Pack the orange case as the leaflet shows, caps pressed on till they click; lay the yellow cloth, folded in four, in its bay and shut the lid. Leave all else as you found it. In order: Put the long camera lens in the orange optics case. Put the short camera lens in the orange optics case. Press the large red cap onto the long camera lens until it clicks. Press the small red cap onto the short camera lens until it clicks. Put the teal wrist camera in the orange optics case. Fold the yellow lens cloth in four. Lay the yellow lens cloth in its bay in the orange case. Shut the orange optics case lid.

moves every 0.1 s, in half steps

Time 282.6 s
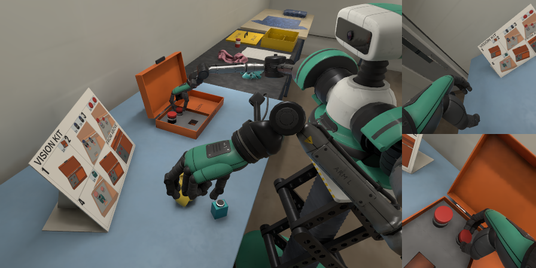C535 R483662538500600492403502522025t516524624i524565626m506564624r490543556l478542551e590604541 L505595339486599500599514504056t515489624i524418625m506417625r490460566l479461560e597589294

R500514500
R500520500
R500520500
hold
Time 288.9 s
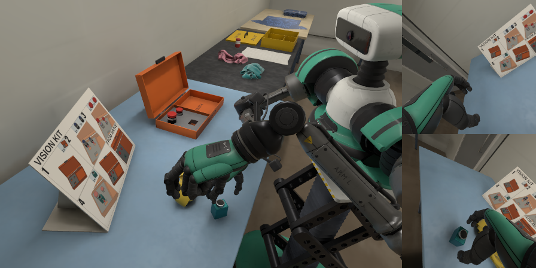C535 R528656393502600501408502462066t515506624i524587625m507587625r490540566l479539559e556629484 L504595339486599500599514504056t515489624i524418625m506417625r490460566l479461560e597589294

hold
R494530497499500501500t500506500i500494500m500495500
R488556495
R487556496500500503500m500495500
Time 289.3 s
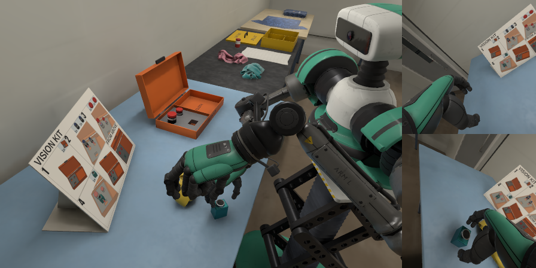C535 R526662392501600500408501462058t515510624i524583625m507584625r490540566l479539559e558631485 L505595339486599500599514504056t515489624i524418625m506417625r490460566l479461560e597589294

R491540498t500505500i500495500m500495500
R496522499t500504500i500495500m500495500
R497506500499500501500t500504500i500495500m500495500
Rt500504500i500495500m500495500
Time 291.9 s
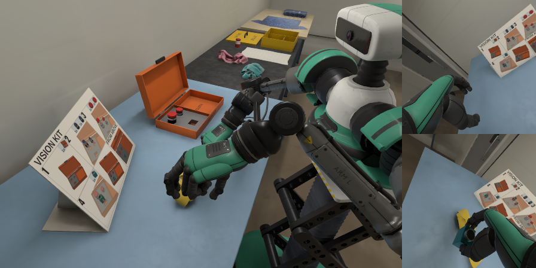C535 R518648424499600500417499445038t515519624i524572625m507572625r490543556l478542551e565620516 L504595339486599500599514504056t515489624i524418625m506417625r490460566l479461560e597589294

R479500602501482499500
R479498602501482499500
R479498602501482499500
R479498602500482500500
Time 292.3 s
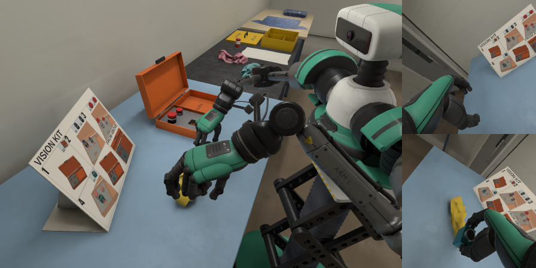C535 R514648446500600500425500434038t515519624i524572625m507572625r490543556l478542551e578611532 L504595339486599500599514504056t515489624i524418625m506417625r490460566l479461560e597589294

R480500603500482500500
R479500605501482499500
R477498603501482499500
R479498602500482497500
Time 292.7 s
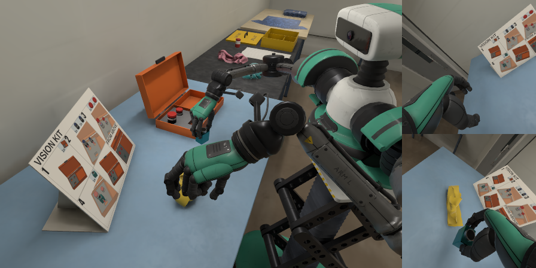C535 R509647468500600500434500424038t515519624i524572625m507572625r490543556l478542551e589602541 L505595339486599500599514505056t515489624i524418625m506417625r490460566l479461560e597589294

R480498603500482497500
R480498603501480499500
R479498602500480500500
R477498603500482500500
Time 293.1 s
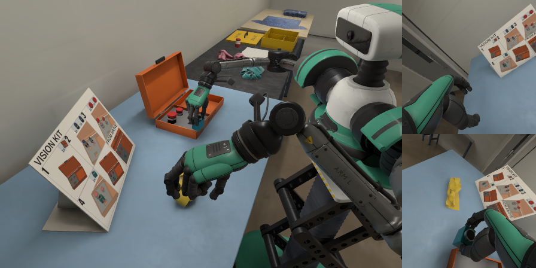C535 R505647490500600499446500416038t515519624i524572625m507572625r490543556l478542551e593598543 L504595339486599500599514505056t515489624i524418625m506417625r490460566l479461560e597589294

R477500603501482499500
R479502602503482500500
R479508602503482500500e477510490
R482518583501484499500e474512487
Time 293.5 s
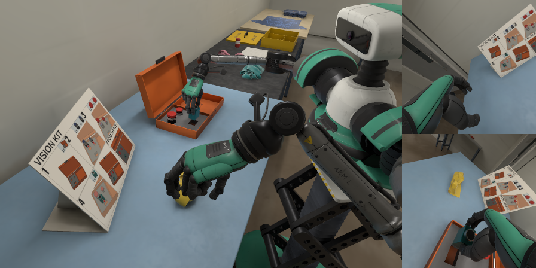C535 R500647513500600500457500410038t515519624i524572625m507572625r490543556l478542551e590600542 L504595339486599500599514504056t515489624i524418625m506417625r490460566l479461560e597589294

R487530553500490500500
R496530526
R499514510503498500500
hold
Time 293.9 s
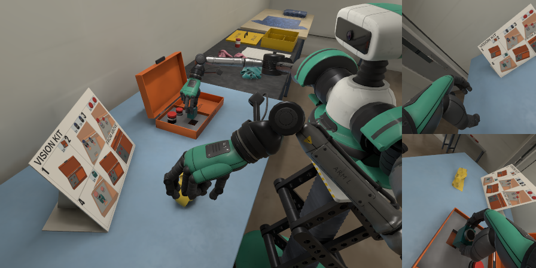C535 R499653520500600500461500408038t515519624i524572625m507572625r490543556l478542551e587602540 L504595339487599500599513504056t515489624i524418625m506417625r490460566l479461560e597589294

hold
hold
R504514496
R509526492
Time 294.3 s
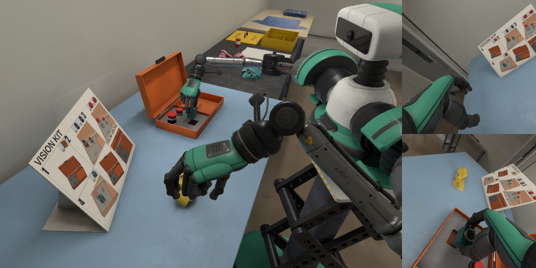C535 R499654520500600500461500408038t515519624i524572625m507572625r490543556l478542551e587602540 L504595339486599500599514505056t515489624i524418625m506417625r490460566l479461560e597589294

R509528492500502500500
R505518494499502501500
R504510496
hold
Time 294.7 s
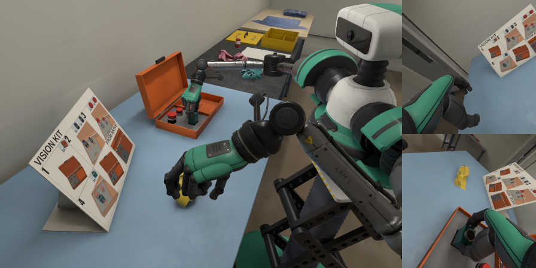C535 R500658519500600500461500408038t515519624i524572625m507572625r490543556l478542551e589603541 L504595339487599500599513504056t515489624i524418625m506417625r490460566l479461560e597589294

hold
hold
R500500500
R500506500
R500510500
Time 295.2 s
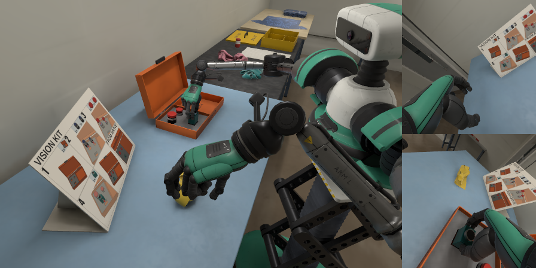C535 R500659519500600500461500408038t515519624i524572625m507572625r490543556l478542551e589603541 L504595339486599500599514504056t515489624i524418625m506417625r490460566l479461560e597589294

R501510499
R501510499
R500510500
R500510500
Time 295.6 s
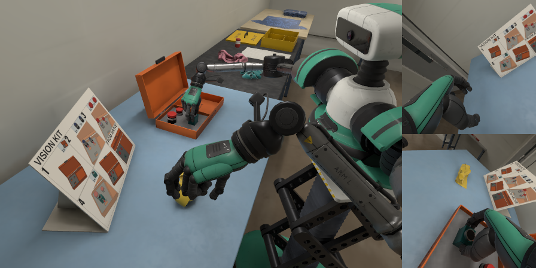C535 R500662519500600500461500408038t515519624i524572625m507572625r490543556l478542551e589604540 L504595339487599500599513505056t515489624i524418625m506417625r490460566l479461560e597589294

R500510500
R501510501m499487496
R501510501
R500510500
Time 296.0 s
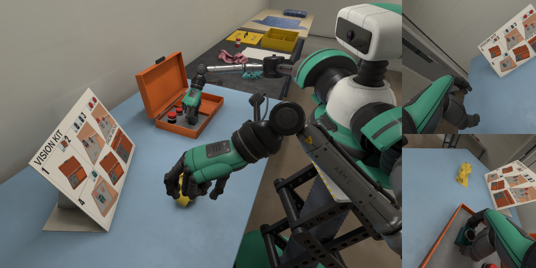C535 R501664519500600500461500408038t515519624i524572625m506572625r490543556l478542551e589605540 L504595339487599500599513505056t515489624i524418625m506417625r490460566l479461560e597589294

R500510500
R500510500
R501510499
R500498500
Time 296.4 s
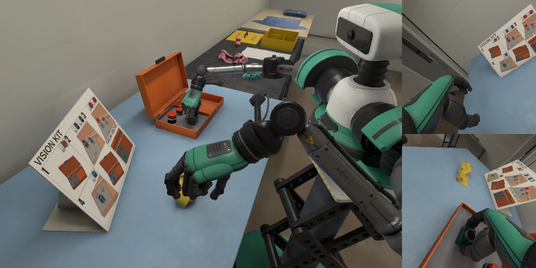C535 R500665519499600500460500408038t515519624i524572625m506572625r490543556l478542551e588605540 L505595339486599500599514504056t515489624i524418625m506417625r490460566l479461560e597589294

R500498500
hold
hold
hold
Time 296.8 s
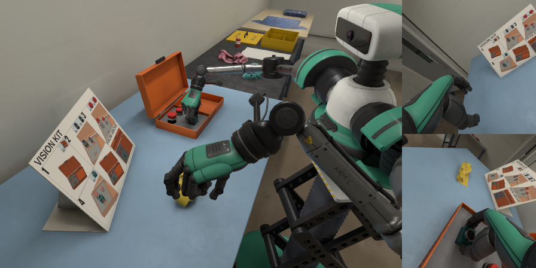C535 R500665519500600500461500408038t515519624i524572625m506572625r490543556l478542551e588605540 L504595339487599500599513505056t515489624i524418625m506417625r490460566l479461560e597589294

hold
Rt502528492 Lt500499500i500501500m500501500
Rt501514498i499493499m500494499 Lt500494500i500506500m500506500
R501500499t500499500i500501500m500500501 Lt500488500i500512500m500512500
Rm500501500 Lt500488500i500512500m500512500
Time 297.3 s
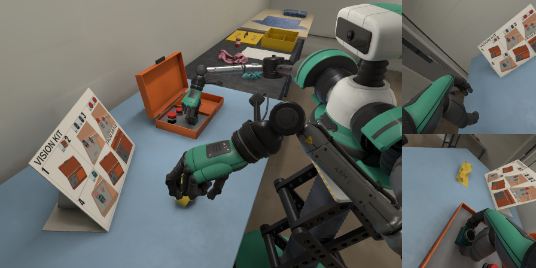C535 R500665519500600500461500408041t515517625i524573626m506573626r490543556l478542551e588605540 L504595339486599500599514505041t515481624i524426625m506425626r490460566l479461560e597589294

Rt500499500i500502500m500502500 Lt500499500i500501500m500501500
Rt500499500i500502500m500502499 Lt501491498i499504499m500505498r500500499l500500499
Rt500498500i500503500m500503500 Lt500499500i500502500m500503500r500500501l500501500
R500500500t500493500i500508500m500508500r500499502l500500502 Lt500497500
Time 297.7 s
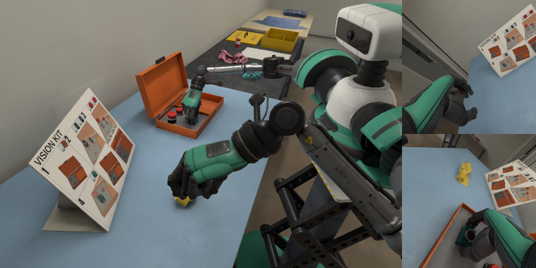C535 R501665519500600500461500408046t515515625i524576626m506576625r490543556l478542551e589605540 L504595339487599500599513505029t515475624i524431625m506431625r490460566l479461560e597589294

Rt500494500m500507500r500498506l501498505 Lt500497500i500501500m500501500r500500501
Rt500496500r500498504l501497505 Lt501482496i499508498m500508497r500500497l500499498
Rr500498507l501498505 Lt500497500i500502500m500502500r500500499l500499500
R500484500t500501500l500500503 L496502510506500500500t501491498i499506499m500506499r500499498l500499498
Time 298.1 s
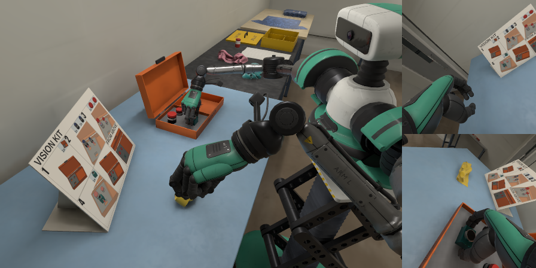C535 R501665519500600500461500408057t515510625i524582625m507582625r490540562l479539557e588605540 L504595339486599500599513505016t516466623i523435624m506435624r490460565l478461559e597589294

R500458500r500499505l500500503 L491508525511502499500t499510502i501496501m500496502r500500502l500500501
R500432497r500500502 L488514540517504499500
R499416486 L483518555524506500500
R498424460500496500500 L481522561528506498500m500498500
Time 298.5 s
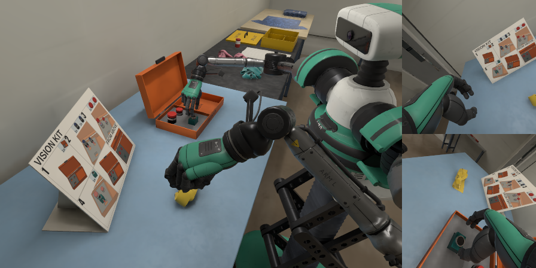C535 R500650516500600500461500408056t515511625i524582625m506582625r490540566l478539559e589602541 L501599349488598515599512503027t515474624i524432625m506432625r490460566l478461560e594591295

R496450429501492499500 L479522562528506498500l501500500
R493476408501490499500 L479524562528506498500
R493488400500490500500 L479524562528506498500
R494492398499490501500 L479524562528504498500
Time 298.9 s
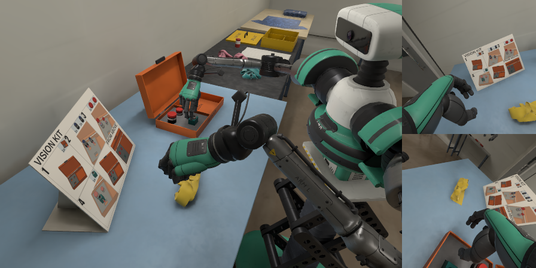C535 R499645497500600501468501405056t515511625i524582625m506582625r490540566l478539559e585603539 L497604363490593535599510501028t515475624i524432625m506432625r490460566l479461560e589595298

R494492398499490501500e465514479 L482522562528504501500
R496494400500490500500 L482522562528506501500e484520512
R496492400500490500500 L479524562528506498500
R494492398500490500500 L479522562528506498500
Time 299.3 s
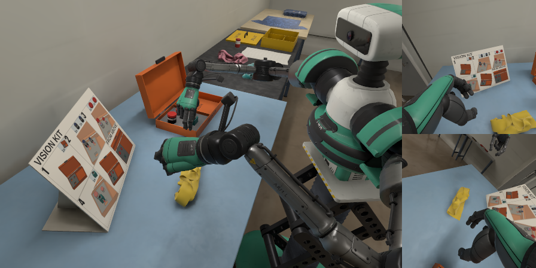C535 R498644475500600501475501403056t515511625i524582625m506582625r490540566l478539559e577607533 L493608378493584554600509499028t515475624i524432625m506432625r490460566l479461560e584600301

R494492398499490501500 L479524562528506498500
R494496398499490501500 L481524563530504500500
R496500400499490501500 L481526563530504500500
R495522415500490500500 L481524563527506500500
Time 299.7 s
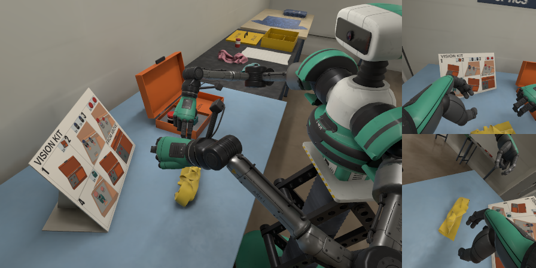C535 R497644453500600500483500401056t515511625i524582625m506582625r490540566l478539559e566611523 L488613392496570571600509497028t515475624i524432625m506432625r490460566l479461560e580608306

R496556438500488500500 L479524562527506500500
R498568463499490501500 L483522555524504500500
R501562487499492501500e502516489 L488518543520502499500
R501538499 L494508527511502499500
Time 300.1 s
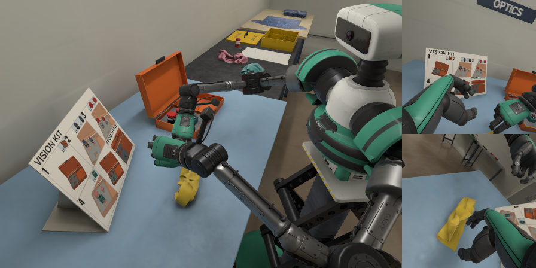C535 R496657447500600501489501401056t515511625i524582625m506582625r490540566l478539559e563616517 L485617403499558581600508495028t515475624i524432625m506432625r490460566l479461560e576615313

R503516500
hold
hold
L500500500
hold
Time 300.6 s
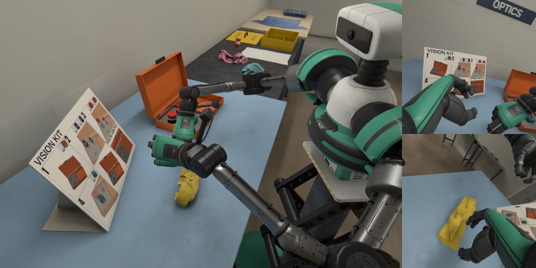C535 R496658447500600501489501401056t515511625i524582625m506582625r490540566l478539559e564616517 L485617403499558582600508495028t515475624i524432625m506432625r490460566l479461560e576615313

hold
R500496500
hold
R500498500
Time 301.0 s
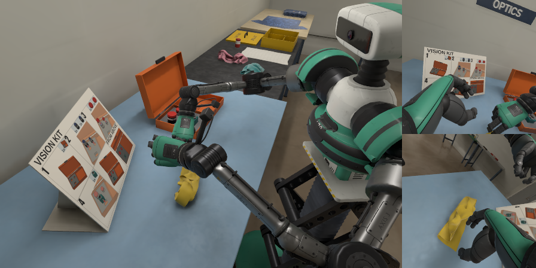C535 R496658447500600501489501401056t515511625i524582625m506582625r490540566l478539559e564616517 L485617403499558582600508495028t515475624i524432625m506432625r490460566l479461560e576615313

hold
hold
R497532500t500503500i500497500m500497500
R496562499499502499500t500509500i500491500m500491500
R497564497499504499500t500511500i500488500m500488500
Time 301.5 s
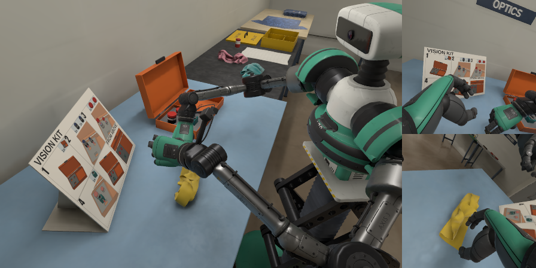C535 R496666447501600500488500401046t515516625i524577626m506577625r490540566l478539559e564619516 L485617403499558582600509495028t515475624i524432625m506432625r490460566l479461560e576615313

R497546497t500511500i500489500m500489500
R499524499t501504499i500498499m500498499
Rt501513497i499494498m500495498r500500498l501500499
Rt500502500i500498500m500499500r500500501l500500501
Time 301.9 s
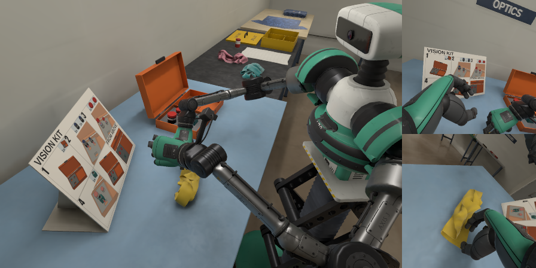C535 R495671447500600500488500401026t515528623i523569624m506569624r490540565l479539559e565621515 L485617403499558582600509495028t515475624i524432625m506432625r490460566l479461560e576615313

Rt500506499i500495500m500496500r500500499l501500500
Rt500496501i501502501m500500501r500500501l500500501
R500504500t500504500i500498500m500498500
R500508500t500497501i500502501m500501501r500500501
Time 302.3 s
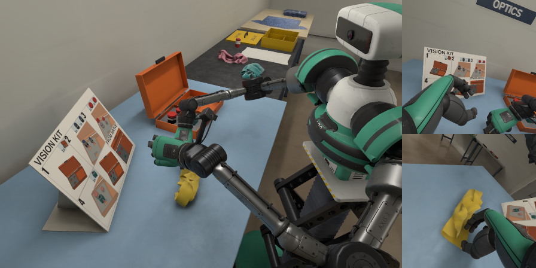C535 R495672447500600500488500401024t515529624i524567625m506567625r490540566l479539559e565621515 L485617403499558582600509495028t515475624i524432625m506432625r490460566l479461560e576615313

R500510500
R500510500i500501500
R500512500
R500512500
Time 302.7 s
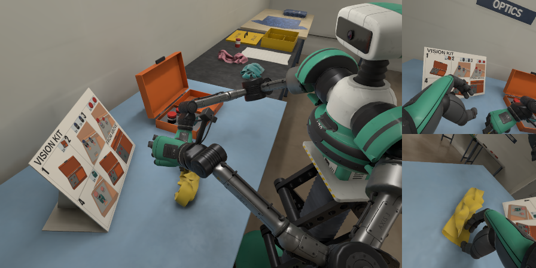C535 R495674446500600500488500401027t515526624i524568625m506568625r490540566l479539559e565622514 L485617403499558582600509495028t515475624i524432625m506432625r490460566l479461560e576615313

R501512501
R500500500
Ri500501500
Rt500499500
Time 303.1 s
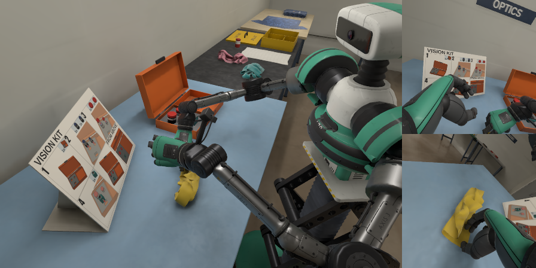C535 R495674446500600500488500401027t515526624i524568625m506568625r490540566l479539559e565622514 L485617403499558582600508495028t515475624i524432625m506432625r490460566l479461560e576615313

R501500501
hold
hold
Rt500504500i500497500m500496500
R500504500t500505500i500496500m500495500
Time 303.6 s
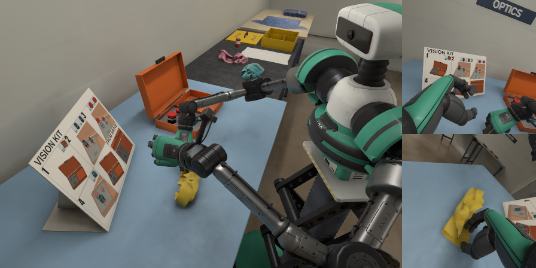C535 R495674447500600500488500401028t515525624i524568625m506568625r490540566l479539559e565622514 L485617403499558582600509495028t515475624i524432625m506432625r490460566l479461560e576615313

R500506500i500496500m500495500
R501508501t500504500i500496500m500495500
Rt500504500i500496500m500495500
Rt500504500i500496500m500495500
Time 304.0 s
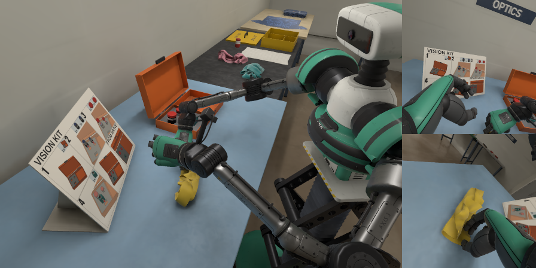C535 R495674447500600500487500401017t515530624i524563625m506561625r490540566l479539559e565622514 L485617403499558582600509495028t515475624i524432625m506432625r490460566l479461560e576615313

R500510500t500505500i500496500m500495500
Rt500505500i500496500m500495500
Rt500505500i500496500m500495500
R500508500t500505500i500496500m500495500
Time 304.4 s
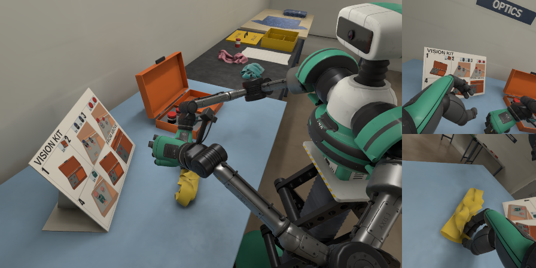C535 R495674447500600500487500401007t515534625i524558625m506555625r490540566l479539559e565622514 L485617403499558582600509495028t515475624i524432625m506432625r490460566l479461560e576615313

Rt500505500i500496500m500495500
Rt500505500i500496500m500495500
Rt500506500i500495500m500495500
Rt500501500i500495500m500495500
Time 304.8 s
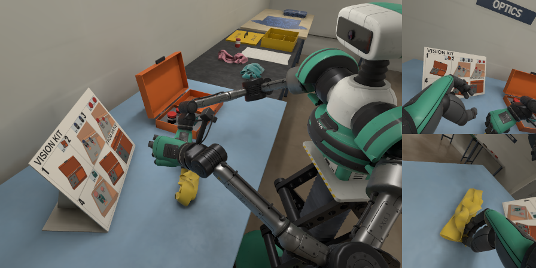C535 R495673446500600500487500401000t515537625i524554626m507551626r490540566l479539559e565622514 L485617403499558582600509495028t515475624i524432625m506432625r490460566l479461560e576615313

R501510501t500501499i500495499m500498499
Ri500494499
Rt501514496i499496498m499494497r500500499
Rt502524492i497492497m498489495r500500497l500500498
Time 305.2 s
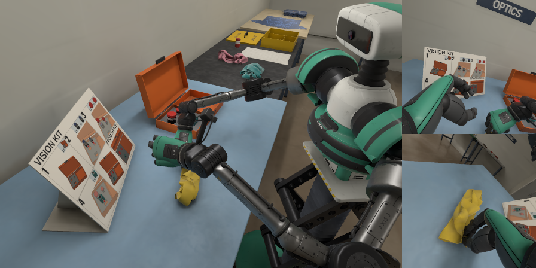C535 R495673446500600500488500401000t515536625i525549625m507550626r490540566l479539559e565622514 L485617403499558582600509495028t515475624i524432625m506432625r490460566l479461560e576615313

R501508501t504534486i495488494m498485492l501500497
Rt504533485m498485491r500500497
Rr500500497l501501497
Rr500500497
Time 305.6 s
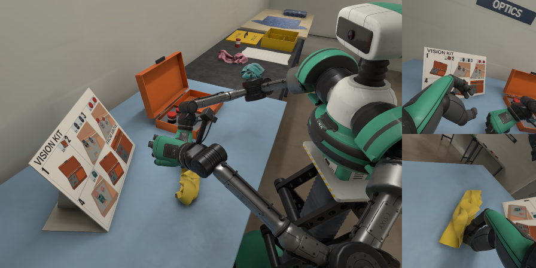C535 R495674446500600500487500401000t514539625i521551625m506549626r490540562l479540556e565622514 L485617403499558582600509495028t515475624i524432625m506432625r490460566l479461560e576615313

Rr500500497l500500498
Rr500500497l500500498
Rl500500498
R501502501r500501497l500501498
R501482501l500501498 L499504504
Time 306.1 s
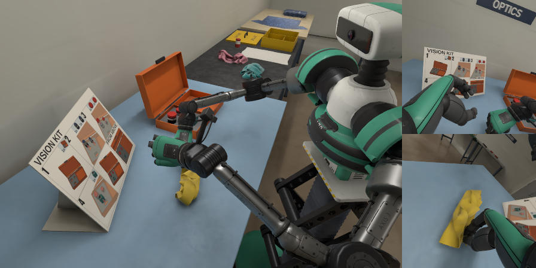C535 R495673447500600500488500401000t514539625i521551625m507549626r490540558l479540553e565622514 L485617403499558582600509495028t515475624i524432625m506432625r490460566l479461560e576615313

R501456501 L499506510
R500428500r499501499 L501508514
R500414500l500501499 L501508514
R500410500r499502499 L501510514
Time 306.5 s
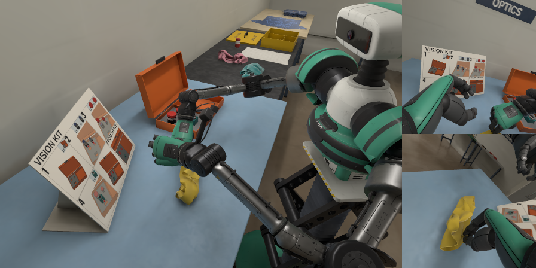C535 R495663447500600500488500401000t514539625i521551625m507549626r490541557l478541552e564618516 L485618406499558582600508495028t515475624i524432625m506432625r490460566l479461560e575616315

R499412501 L501510514
R500412500499496499500 L501510514
R500412500497494500500 L501510514
R500412500496492499500e481466497 L501512514
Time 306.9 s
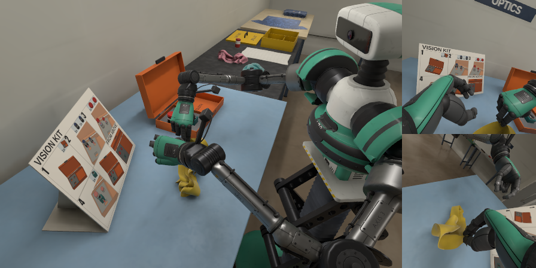C535 R495644447500600499489499401000t514539625i521551625m507549626r490543556l478542551e561612517 L485620409499557582600509495028t515475624i524432625m506432625r490460566l479461560e574617316

R500412500496488499500 L501512514
R499412499493486499500 L499510516
R499412499493486499500 L499510516
R499412499493486499500 L501510514
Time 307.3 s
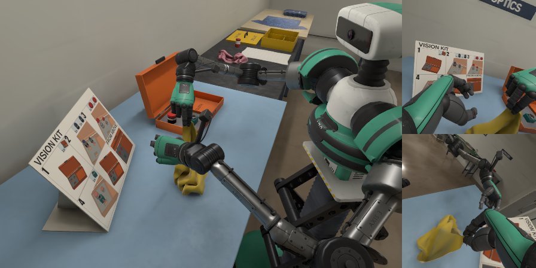C535 R495622446501600494499494400000t514539625i521551625m507549626r490543556l478542551e557605514 L485623412499557582600508495028t515475624i524432625m506432625r490460566l479461560e573619318

R499412499493486499500 L501510514
R499412499493484499500 L501508514
R497414500494484497500 L501508514
R499420499496486499500 L499510513
